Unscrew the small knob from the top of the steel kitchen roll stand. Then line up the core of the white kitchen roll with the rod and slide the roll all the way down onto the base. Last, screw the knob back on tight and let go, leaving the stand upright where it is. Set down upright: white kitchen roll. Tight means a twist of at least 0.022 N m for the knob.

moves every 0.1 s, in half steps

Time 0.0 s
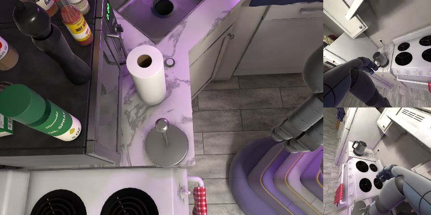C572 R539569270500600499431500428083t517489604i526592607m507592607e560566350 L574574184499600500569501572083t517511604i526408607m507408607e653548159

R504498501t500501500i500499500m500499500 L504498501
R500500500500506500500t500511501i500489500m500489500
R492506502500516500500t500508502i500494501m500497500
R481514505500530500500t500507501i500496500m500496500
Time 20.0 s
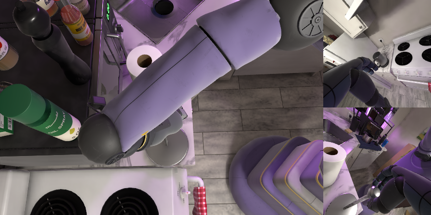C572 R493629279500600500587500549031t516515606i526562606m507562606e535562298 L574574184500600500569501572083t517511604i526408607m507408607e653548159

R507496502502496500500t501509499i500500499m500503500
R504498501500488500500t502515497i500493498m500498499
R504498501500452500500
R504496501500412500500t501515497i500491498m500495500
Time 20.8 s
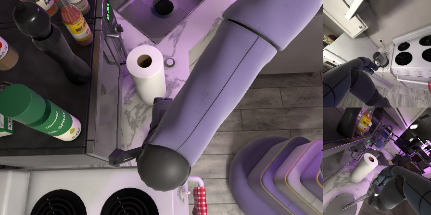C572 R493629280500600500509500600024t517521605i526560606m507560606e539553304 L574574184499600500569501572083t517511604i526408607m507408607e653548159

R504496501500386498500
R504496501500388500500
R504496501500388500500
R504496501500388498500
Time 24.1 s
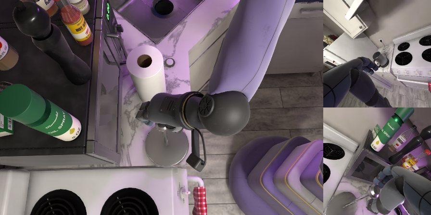C572 R493628280501600500413500549040t517512606i526568606m507568606e549559334 L574574184499600500569501572083t517511604i526408607m507408607e653548159

R504496501500604502500e460474407
R504496501500606502500
R506496499500608502500
R504498501500610502500
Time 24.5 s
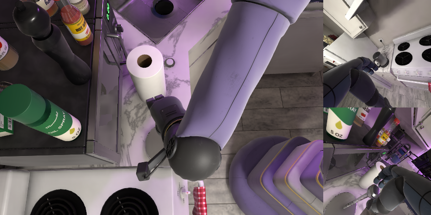C572 R493628280500600500475500597040t517512606i526568606m507568606e541555314 L574574184499600500569501572083t517511604i526408607m507408607e653548159

R504496501500612502500
R504496501499612502500
R504496501499612502500
R504498501500612502500
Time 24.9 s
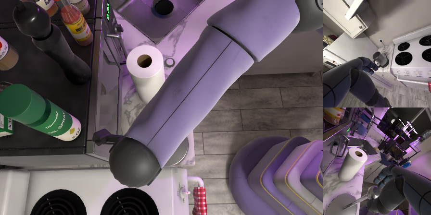C572 R493628280500600500555500583040t517512606i526568606m507568606e537559302 L574574184499600500569501572083t517511604i526408607m507408607e653548159

R506498500500610502500
R506496500500580502500
R504496501500538500500
R504496501
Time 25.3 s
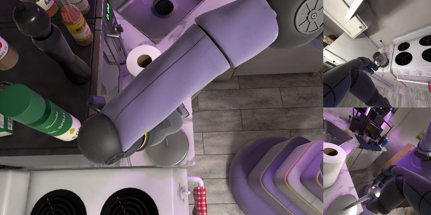C572 R493628279500600500587500549040t517512606i526568606m507568606e534564299 L574574184499600500569501572083t517511604i526408607m507408607e653548159

hold
Rt500502500i500499500m500499500
Rt500508500i500492500m500492500
Rt500505500i500497500m500499500
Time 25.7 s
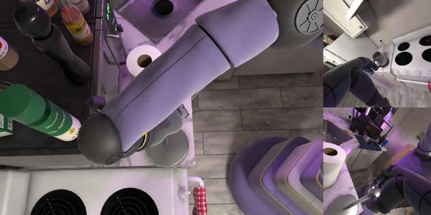C572 R493628279500600500587500549037t517514606i526566606m507566606e534564299 L574574184499600500569501572083t517511604i526408607m507408607e653548159

Rt500499500i500496500m500496500
R506496500500498500500t500499500i500495500m500495500
Rt500499500i500495500m500495500
R504498501500496500500i500495500m500495500
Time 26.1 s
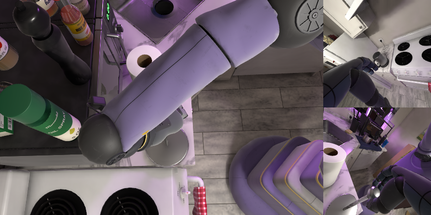C572 R493628279500600500587500550030t517513606i526559606m507559606e534563299 L574574184500600500569501572083t517511604i526408607m507408607e653548159

R502498501500468500500t500506499i500499499m500501500
R504496501500424500500t501512498i500496498m500499499
R504494499500398500500t501516497i500493497m500498499e514472513
R506494499500390498500
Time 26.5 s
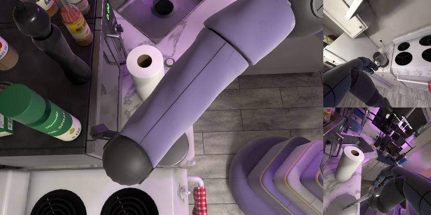C572 R493629279500600500546500589025t518518605i526558606m507558606e536559301 L574574184500600500569501572083t517511604i526408607m507408607e653548159

R506494500500388498500t500515497i500491497m500495499
R504494501500386500500i500490497
R504496501500386500500
R504496501500388498500
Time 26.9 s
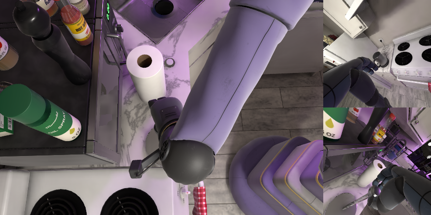C572 R493628280500600500465500594024t518518605i526558606m507558606e541554312 L574574184500600500569501572083t517511604i526408607m507408607e653548159

R506496499500392498500e524514589
R506496499500398500500
R506496499500402500500
R506496499500406498500e537522575
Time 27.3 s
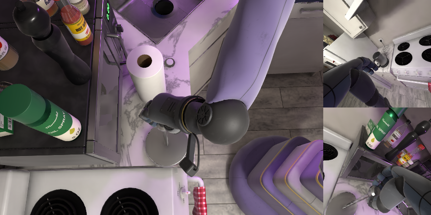C572 R493628280500600500411500545024t518519605i526558606m507558606e547558331 L574574184500600500569501572083t517511604i526408607m507408607e653548159

R506496499500408498500
R506494500500412500500e541496548
R504494501500418500500
R504494501500424498500
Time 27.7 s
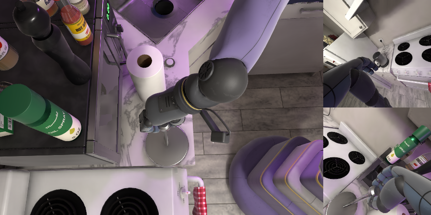C572 R493628280500600500401500484024t517519605i526558606m507558606e556558342 L574574184500600500569501572083t517511604i526408607m507408607e653548159

R504494501500432498500
R502494501500440500500
R502494501500444500500
R503492503500448500500e499540523
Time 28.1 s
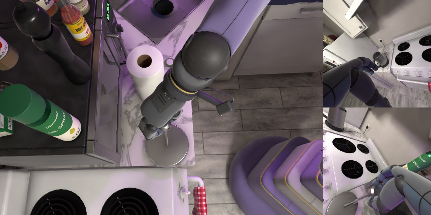C572 R493628280500600500415500447024t517519605i526558606m507558606e559558345 L574574184500600500569501572083t517511604i526408607m507408607e653548159

R502492501500464500500
R504496501500484500500
hold
hold
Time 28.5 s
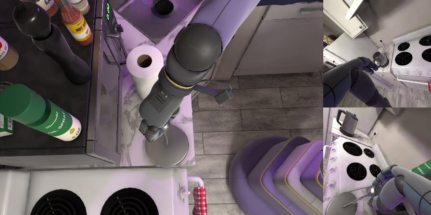C572 R492627280500600500425500434024t517519605i526558606m507558606e559563348 L574574184499600500569501572083t517511604i526408607m507408607e653548159

R504480501
R506464509
R519458534500506500500
R532464562500510500500
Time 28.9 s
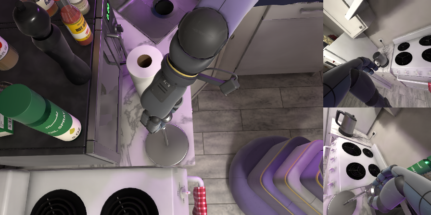C572 R495621285500600500423500436024t517519605i526558606m507558606e562560349 L574574184500600500569501572083t517511604i526408607m507408607e653548159

R542478584500514500500
R544496594500516500500
R542520593500518500500e567490531
R539544583500520500500e552502526
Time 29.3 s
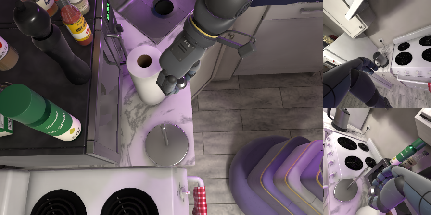C572 R502622302500600500417499445024t517519605i526558606m507558606e578553356 L574574184499600500569501572083t517511604i526408607m507408607e653548159

R529572559502518500500e516500506
R516590533502516500500e478492487
R512594514500514500500e463514491
R509586502500512500500e468554512
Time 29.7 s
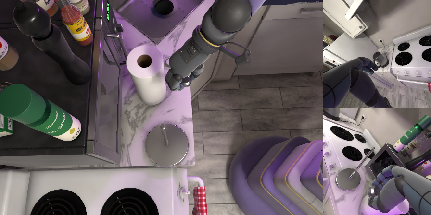C572 R506642310500600500410500457024t517519605i526558606m507558606e577554356 L574574184500600500569501572083t517511604i526408607m507408607e653548159

R506588500500510500500e473582525
R502596501500512500500
R502602500500510502500
R503604497
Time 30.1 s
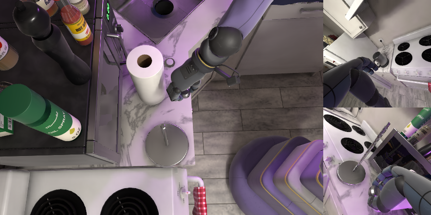C572 R506661311500600500407500463024t517519605i526558606m507558606e571573360 L574574184499600500569501572083t517511604i526408607m507408607e653548159

R503602497
R504600501
R504584501
R504560501
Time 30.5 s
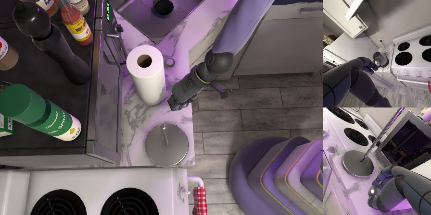C572 R506685310500600500407500464024t517519605i526558606m507558606e564587358 L574574184500600500569501572083t517511604i526408607m507408607e653548159

R505542503
R502534501
R502528501
R502520501
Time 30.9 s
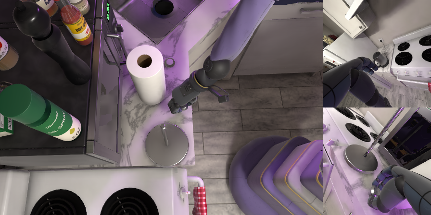C572 R506692310500600500407500464024t517519605i526558606m507558606e563594357 L574574184499600500569501572083t517511604i526408607m507408607e653548159

R504508501
R504500499
hold
hold
hold
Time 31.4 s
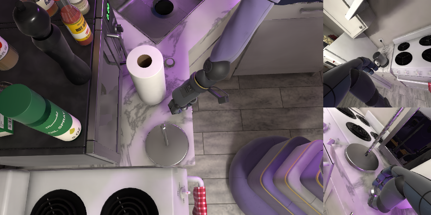C572 R506693310500600500407500464024t517519605i526558606m507558606e563596357 L574574184499600500569501572083t517511604i526408607m507408607e653548159

R502500501
R502504501
R502506500
R504506499
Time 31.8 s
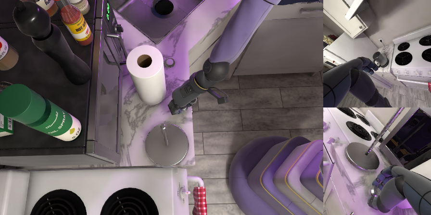C572 R506695310500600500407500464024t517519605i526558606m507558606e563598357 L574574184500600500569501572083t517511604i526408607m507408607e653548159

R502504501
R502500501502500500500
R504496501500500500500
R502496501500500500500
